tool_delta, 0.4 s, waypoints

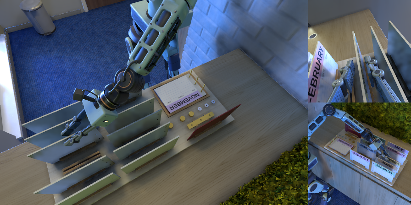R -262 522 162, -73 55 -40, -48 0 88, 26. Base. Camera 687, 2 87 49, 100 -3 0

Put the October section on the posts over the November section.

R496500511500500500500 B500500500
